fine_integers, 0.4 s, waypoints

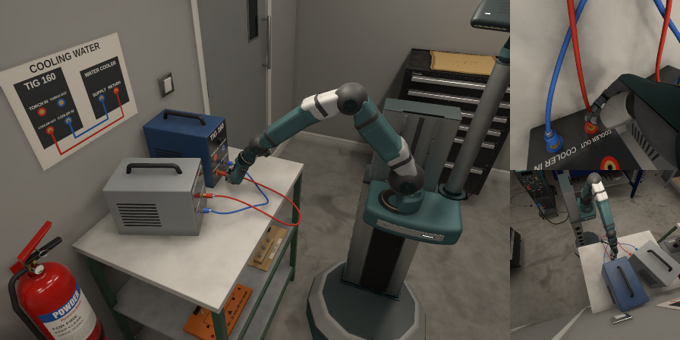R 108 -651 909, -43 -78 -45, 70 3 -71, 0, tips 16 40 124, 16 59 125, 7 45 63. Base. Camera 1060 -107 1725, -74 -33 -59, -39 92 -3
10793,-65148,90893,14146,22050,-15997,0,1576,4021,12373,1571,5894,12496,681,4506,6296,0,0,0

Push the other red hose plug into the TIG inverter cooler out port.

10894,-66616,91190,14116,21954,-16038,31,1818,6541,11109,2054,3311,11222,678,4514,6292,-1,-1,-3
